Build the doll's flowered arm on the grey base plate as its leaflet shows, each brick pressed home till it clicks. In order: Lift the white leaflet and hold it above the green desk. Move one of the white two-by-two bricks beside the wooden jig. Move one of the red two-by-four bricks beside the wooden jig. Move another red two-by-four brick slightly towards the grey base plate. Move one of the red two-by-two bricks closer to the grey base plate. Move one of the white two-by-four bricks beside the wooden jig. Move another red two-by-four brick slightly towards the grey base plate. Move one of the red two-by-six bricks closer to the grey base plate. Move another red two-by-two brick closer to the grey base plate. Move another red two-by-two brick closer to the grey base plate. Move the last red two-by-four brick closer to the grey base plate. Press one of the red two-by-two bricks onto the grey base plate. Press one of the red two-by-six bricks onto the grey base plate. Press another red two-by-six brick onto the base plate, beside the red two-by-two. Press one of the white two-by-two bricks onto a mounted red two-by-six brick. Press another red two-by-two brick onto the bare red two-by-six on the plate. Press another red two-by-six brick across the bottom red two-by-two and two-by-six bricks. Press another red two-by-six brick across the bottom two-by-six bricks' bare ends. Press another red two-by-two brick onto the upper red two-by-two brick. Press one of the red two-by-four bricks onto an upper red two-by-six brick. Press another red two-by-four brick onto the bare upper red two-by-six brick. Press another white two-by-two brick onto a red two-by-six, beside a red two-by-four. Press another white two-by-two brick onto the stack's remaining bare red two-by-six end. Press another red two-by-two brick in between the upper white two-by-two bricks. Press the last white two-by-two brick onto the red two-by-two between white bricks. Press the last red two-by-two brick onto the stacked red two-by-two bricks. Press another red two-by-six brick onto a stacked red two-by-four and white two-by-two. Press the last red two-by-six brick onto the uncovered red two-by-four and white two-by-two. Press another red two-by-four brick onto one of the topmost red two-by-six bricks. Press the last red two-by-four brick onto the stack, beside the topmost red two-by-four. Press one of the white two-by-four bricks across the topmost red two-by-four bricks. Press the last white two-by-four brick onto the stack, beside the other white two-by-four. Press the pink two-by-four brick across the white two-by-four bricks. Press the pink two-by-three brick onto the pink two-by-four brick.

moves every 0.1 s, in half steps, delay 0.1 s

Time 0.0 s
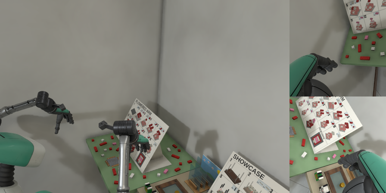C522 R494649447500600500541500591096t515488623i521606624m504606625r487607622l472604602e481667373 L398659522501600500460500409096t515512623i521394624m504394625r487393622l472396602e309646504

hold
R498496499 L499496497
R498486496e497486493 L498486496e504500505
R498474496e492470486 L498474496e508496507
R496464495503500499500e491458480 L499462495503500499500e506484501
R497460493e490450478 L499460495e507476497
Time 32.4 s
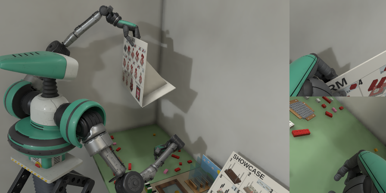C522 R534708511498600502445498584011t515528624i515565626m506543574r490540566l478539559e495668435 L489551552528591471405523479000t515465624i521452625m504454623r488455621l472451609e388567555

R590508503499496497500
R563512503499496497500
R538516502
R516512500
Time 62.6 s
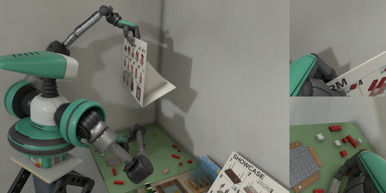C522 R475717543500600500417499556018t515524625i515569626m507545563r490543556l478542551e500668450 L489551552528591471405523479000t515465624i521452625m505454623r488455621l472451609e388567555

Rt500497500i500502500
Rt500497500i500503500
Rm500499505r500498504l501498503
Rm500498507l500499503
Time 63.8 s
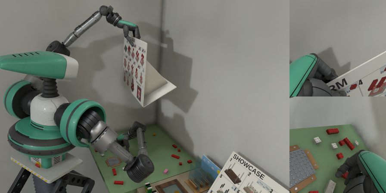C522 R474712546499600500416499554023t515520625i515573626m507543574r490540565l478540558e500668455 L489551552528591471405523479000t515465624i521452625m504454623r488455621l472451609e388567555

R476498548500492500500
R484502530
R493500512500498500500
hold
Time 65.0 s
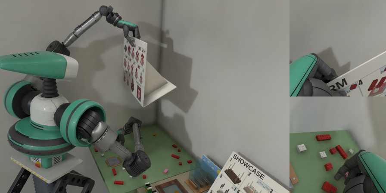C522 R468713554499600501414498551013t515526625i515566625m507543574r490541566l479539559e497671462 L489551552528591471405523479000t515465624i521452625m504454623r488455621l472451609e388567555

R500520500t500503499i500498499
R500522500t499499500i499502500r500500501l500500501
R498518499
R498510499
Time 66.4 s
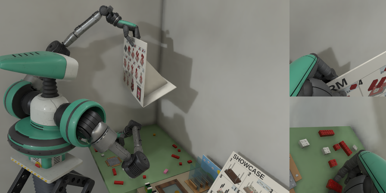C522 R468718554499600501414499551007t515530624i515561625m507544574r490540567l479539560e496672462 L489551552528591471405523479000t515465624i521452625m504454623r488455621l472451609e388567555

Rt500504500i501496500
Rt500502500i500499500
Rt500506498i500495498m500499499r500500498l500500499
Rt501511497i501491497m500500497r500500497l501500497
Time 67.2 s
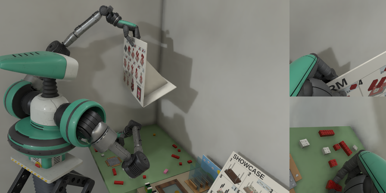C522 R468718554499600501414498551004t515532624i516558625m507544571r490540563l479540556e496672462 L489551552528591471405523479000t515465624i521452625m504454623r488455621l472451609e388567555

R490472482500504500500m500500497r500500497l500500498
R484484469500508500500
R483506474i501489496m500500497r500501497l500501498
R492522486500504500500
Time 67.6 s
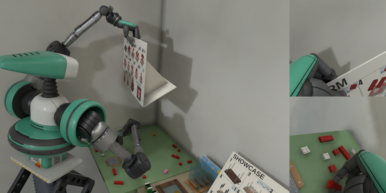C522 R465713550499600501416498554004t515533624i516559625m507544568r490540559l479540554e497671457 L489551552528591471405523479000t515465624i521452625m504454623r488455621l472451609e388567555

R496524495500504500500m500500497l500501498
R498518499m500500497r499501498
R500510500500502500500
R500502500
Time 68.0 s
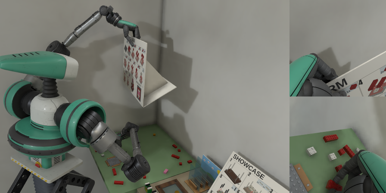C522 R464718549499600501417498555004t515533624i516558625m507544564r490541557l478541552e497672456 L489551552528591471405523479000t515465624i521452625m504454623r488455621l472451609e388567555

Rm500501499r500502499l500501499
hold
Rt501508498i501492498r500501500
Rt500503499i500497499m500499500r500499500l500499501
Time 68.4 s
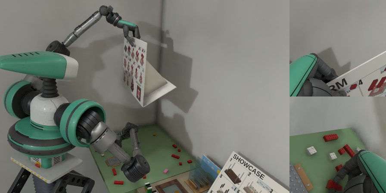C522 R464718549499600501417498556004t515533624i516559625m507545563r490543556l478542551e497672456 L489551552528591471405523479000t515465624i521452625m504454623r488455621l472451609e388567555

Rt500499500i500501500
Rt500498500r500499500
Rt500498500i500501500
Rt500497500i500502500
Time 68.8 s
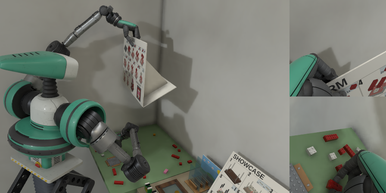C522 R464718549499600501417498556006t515532624i516561626m507544563r490542556l478541552e497672456 L489551552528591471405523479000t515465624i521452625m504454623r488455621l472451609e388567555

Rt500496500i500503499
Rt500495500
Rt500495501
Rt500495501
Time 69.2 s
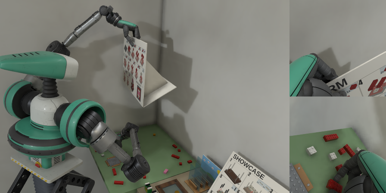C522 R464718549499600501417498556009t515530624i516563625m507544563r490542556l478541552e496672456 L489551552528591471405523479000t515465624i521452625m504454623r488455621l472451609e388567555

hold
R500500500t500496501
R500496500
R501482498
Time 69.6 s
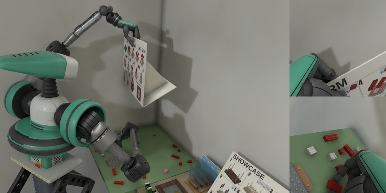C522 R464718549499600501417499556012t515527624i516564625m507544563r490542556l478541552e497672456 L489551552528591471405523479000t515465624i521452625m504454623r488455621l472451609e388567555

R509464496503500499500t500499500m500500502r500500501l501500501
R541456494507498497500t500502500i500501501m500499506r500499504l500500503
R576458490509498493500t500503500l501499503
R604474486509498493500r500499507l501497504
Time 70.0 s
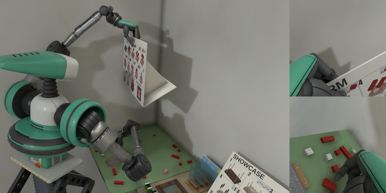C522 R470710549501600504417498555013t515526625i516565625m507543567r490541559l478541553e500668453 L489551552528591471405523479000t515465624i521452625m504454623r488455621l472451609e388567555

R619490485509498493500m499500502l501498503
R623500485511498493500m499500502r500500504l501499503
R623500485512498491500m500500502r500500502
R623500485510498492500m500500502
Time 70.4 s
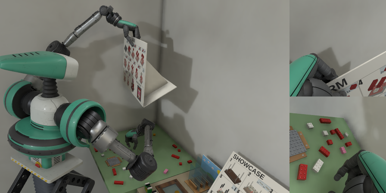C522 R496708546505599512416498554011t515528625i516565626m506543570r490540565l479538558e505662447 L489551552528591471405523479000t515465624i521452625m504454623r488455621l472451609e388567555

R623500485510496492500m500500502r500500501l500500501
R623502485511498490500m500500502
R625502486511498490500i499500500m500500502
R625500486511498493500m500500502l500501501
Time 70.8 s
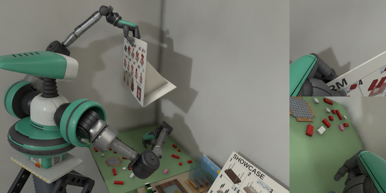C522 R522708543511597520415499552011t515528625i516565626m506543572r490540566l479538559e507659449 L489551552528591471405523479000t515465624i521452625m504454623r488455621l472451609e388567555

R620500486511498493500m500501502
R610504487510498492500
R598508489508498491500
R570514493505498491500
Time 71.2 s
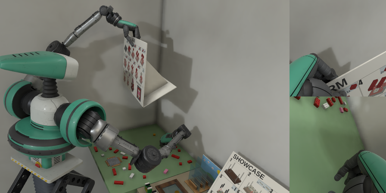C522 R547709540514595528414498550011t515528625i515565626m507543574r490540566l479539560e509656458 L489551552528591471405523479000t515465624i521452625m504454623r488455621l472451609e388567555

R540516496503500495500
R517510499
hold
hold
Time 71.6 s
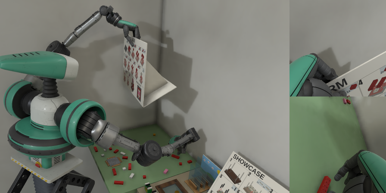C522 R555711539516594530413499550011t515528625i515565626m507544574r490540566l479539560e509656462 L489551552528591471405523479000t515465624i521452625m504454623r488455621l472451609e388567555

hold
R501502494t500499500i500501500
R502506489499502497500t500493500i500507500
R501510491t500488500i500512500
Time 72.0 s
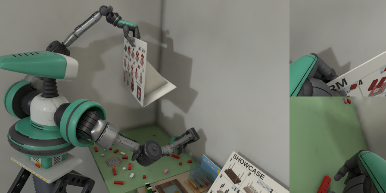C522 R556711538517594530413500550012t515528625i515566626m507544574r490540566l479539560e509656460 L489551552528591471405523479000t515465624i521452625m504454623r488455621l472451609e388567555

R499516497t500486500i500514500
R500520500
R499522502
R500516500 Lt502472488m501512491r500501499
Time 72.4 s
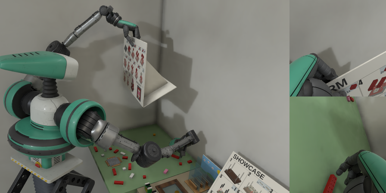C522 R556715537518594529414501551034t515513625i515580626m507544574r490540566l479539560e508657461 L489551552528591471405523479000t515465624i521452625m504454623r488455621l472451609e388567555

R500510500
hold
R498502499
hold
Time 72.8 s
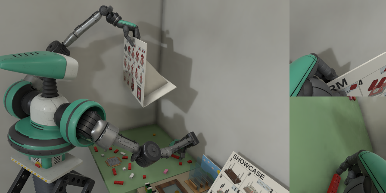C522 R556717537518594529414501551035t515513625i515581626m507544574r490540566l479539560e508657462 L489551552528591471405523479000t515465624i521452625m505454623r488455620l472451609e388567555

Rt501500499
Rt501504500i500497500
Rt500506500i500495500
hold
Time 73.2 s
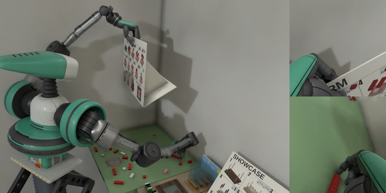C522 R556717537518594529414501551034t515513624i515580626m507544574r490540566l479539560e508657461 L489551552528591471405523479000t515465624i521452625m505454623r488455620l472451609e388567555

Ri500495500
Rt501504500i500494500
Rt501502499i501497499
Rt501507499i501493499m500500498r500500499l500500499
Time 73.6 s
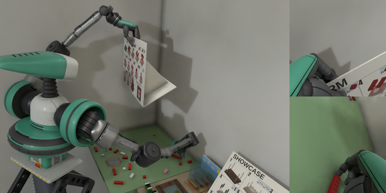C522 R556717537518594529414501551029t514516625i514576626m507544574r490540566l479539560e508657461 L489551552528591471405523479000t515465624i521452625m505454623r488455620l472451609e388567555

Rt502512498i502489498m500500497r500500497l501500497
R498500499m500500497
Rt501513498i501488498m500500497r500500497l501501497
Rm500500497r500500497l501500498
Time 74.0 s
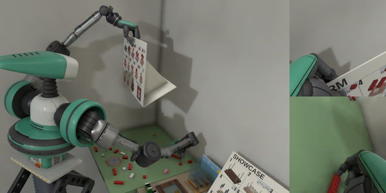C522 R556717537518594529414501551027t514517624i515576625m507544571r490540563l479539557e508657461 L489551552528591471405523479000t515465624i521452625m505454623r488455620l472451609e388567555

R500498500m500500497l500500498
R498482499t501512498m500500497r500500497l500500498
R492466493500498500500
R470458468500492500500m500500497r500501497l500501498
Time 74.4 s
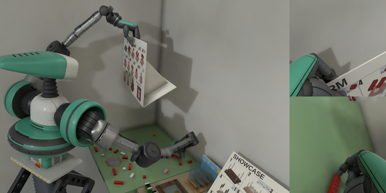C522 R555715537518594529414501551027t514518624i515576625m507544567r490540560l479540554e509657459 L489551552528591471405523479000t515465624i521452625m505454623r488455620l472451609e388567555

R445464441500484500500e501488405
R425478422500482500500m500500497r500501498l500501498
R417492413501480503500
R415498409501480503500
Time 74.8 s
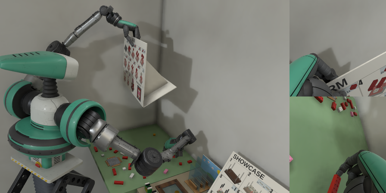C522 R543709525516594531409502541027t514518624i515576625m507544564r490541557l479541552e508653437 L489551552528591471405523479000t515465624i521452625m505454623r488455620l472451609e388567555

R417500413499480502500m500501499r499501499l500501499e492430402
R426502425499482502500e497416424
R437500439501484503500e489446444
R442500444501486503500e467500450
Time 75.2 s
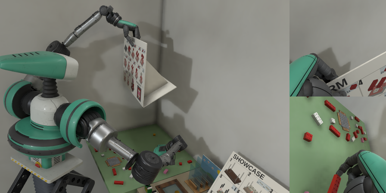C522 R527709509511594533404502528028t514518624i515576625m507545563r490542556l478542551e506639419 L489551552528591471405523479000t515465624i521452625m505454623r488455620l472451609e388567555

R435500433499486502500e443532440
R426502418500484500500
R425510415498482499500
R432522427498482499500
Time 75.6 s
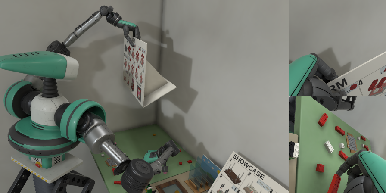C522 R512709494507594535401501517028t514518624i515576625m507545563r490542556l478542551e491646406 L489551552528591471405522479000t515465624i521452625m505454623r488455620l472451609e388567555

R451530450497486501500
R471534471499490502500
R487530487499494502500e499496497
R494522494499496502500
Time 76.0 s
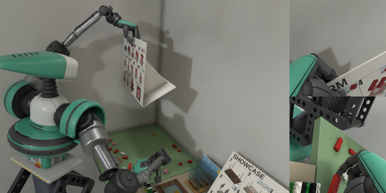C522 R502716485504594535400501508028t514518624i515576625m507545563r490542556l478542551e485647402 L489551552528591471405523479000t515465624i521452625m505454623r488455620l472451609e388567555

R499510497
hold
hold
hold
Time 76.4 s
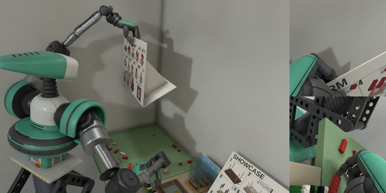C522 R502717484503594534400500506028t514518624i514575625m507545563r490542556l478542551e486647402 L489551552528591471405523479000t515465624i521452625m505454623r488455620l472451609e388567555

Rt501510499i502490499r500501499
Rt501504500i501496500r500501500
Rt500499500i500501500r500499500
Rt500499500r500499500
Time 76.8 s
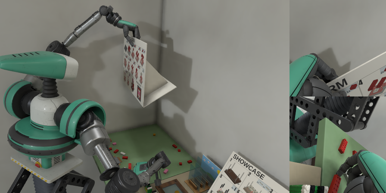C522 R502717484502594534400500506029t514517624i514576625m507545563r490543556l478542551e486647402 L489551552528591471405523479000t515465624i521452625m505454623r488455620l472451609e388567555

Rt500499500i500502500
R500502500t500498500i500503500
Rt501497500i500504500
Rt501496500i500504500
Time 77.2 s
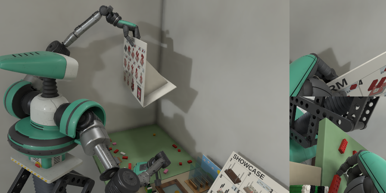C522 R502717484502594534400500506031t513515624i514578625m507545563r490541556l478542551e486647402 L489551552528591471405523479000t515465624i521452625m505454623r488455620l472451609e388567555

hold
Rt501497500i500503500
Rt501497500
hold
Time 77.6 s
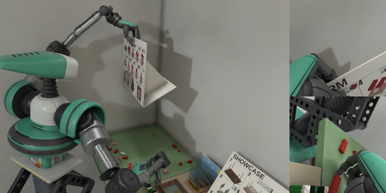C522 R502717484503594534400500506035t513513624i514581625m507545563r490541556l478542551e486647402 L489551552528591471405523479000t515465624i521452625m505454623r488455620l472451609e388567555

R500500500i501501500
R500488500500504500500
R503470502497508501500t502500500
R522458513495522504500t501501500i500499500m500499504r500499502l500499503
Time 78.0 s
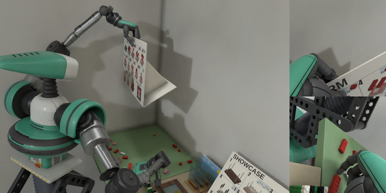C522 R502716484503594534400500508038t514511624i514582625m507545563r490541556l478542551e485647401 L489551552528591471405523479000t515465624i521452625m505454623r488455620l472451609e388567555

R545458530495538509500t500502500m500498507r500499506
R565470544494550510500m500498507r500499505l501498506
R573484549491554511500t500501500m500500506l500499503e539494528 Lt503472488r500501500
R577492551491556511500m500501504r500500502l500500503e544488531
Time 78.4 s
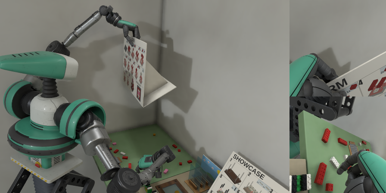C522 R513708491507596528407496537035t514512624i514581625m507543570r490540561l478540556e490646405 L489551552528591471405523479000t515465624i521452625m505454623r488455620l472451609e388567555

R580496553491556511500m500501503r500500502l500500502e545484534
R580498553491554511500r500500502e545484538
R577498554492554509500r500500502e545478541
R577500554492554509500r500500502l501500501e544474543
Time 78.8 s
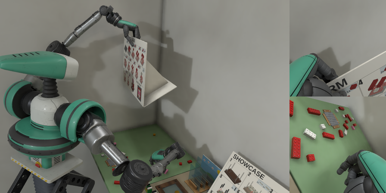C522 R530708502508598517429493570035t515513624i514581625m507544574r490540564l478540558e500642414 L489551552528591471405523479000t515465624i521452625m505454623r488455621l472451609e388567555

R579500555494556510500r500500502e542476546
R582500554494556510500e534496548
R582500554492554509500l500499501e522524553
R577502554492552509500
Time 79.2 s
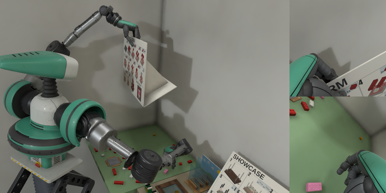C522 R547708512505600508464494593035t515513624i514581625m507544574r490540566l479540559e508642424 L489551552528591471405523479000t515465624i521452625m505454623r488455621l472451609e388567555

R571504549493548508500
R552512538494538506500
R533514527495528504500
R515512514497516501500
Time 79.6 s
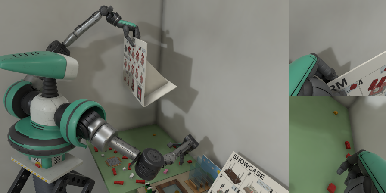C522 R560709521500600503495497600035t515513624i514581625m507544574r490540566l478539560e509649435 L489551552528591471405523479000t515465624i521452625m505454623r488455621l472451609e388567555

hold
R500500500
hold
R500500500t500502500i500498500
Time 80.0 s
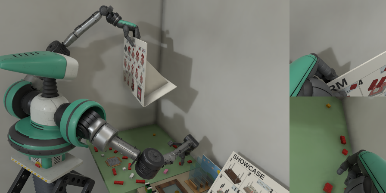C522 R562710522500600502500498600035t515513624i514581625m507544574r490540566l478539560e509649436 L489551552528591471405523479000t515465624i521452625m505454623r488455621l472451609e388567555

R499504502t500507500i500492500
R496508502500502500500t500512500i500488500
R496506502t500511500i500488500
Rt500510500i500494500
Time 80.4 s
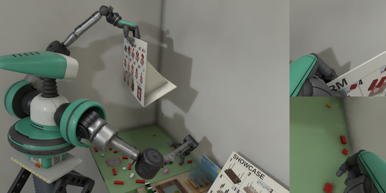C522 R561712522500600502501498600022t515521624i514572625m507544574r490540566l478539560e509650436 L489551552528591471405523479000t515465624i521452625m505454623r488455621l472451609e388567555

Rt500502500i500496500
Rt500502500i500497500
Rt500499500i500499500
Rt501505499i501495499m500500499r500500499l500500499
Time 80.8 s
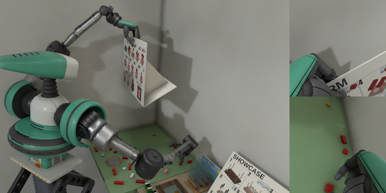C522 R561712522500600502501498600014t515526624i515566625m507544574r490540566l478539560e509650436 L489551552528591471405523479000t515465624i521452625m505454623r488455621l472451609e388567555

Rt500502500i500499500m500500501r500500501l501500500
Rt500502500i500498500m499500500r500501500
R500506500t500498501i500502501m500500501r500500501
R500514500t500501500i500499500 Lr501502499
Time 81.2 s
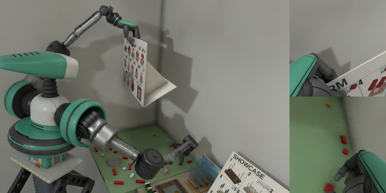C522 R561712522501600502501498600011t515529624i515565625m506544574r490540566l479539560e509650436 L489551552528591471405523479000t515465624i521452625m505454623r488455621l472451609e388567555

R500520500t501506499i501494499m500500499r500500499l500500499
R500522500t500501500i500499500m499500500r500500499l499500500
R499518502r499500500
R500510500i499503501m500500501r500500501l500500501
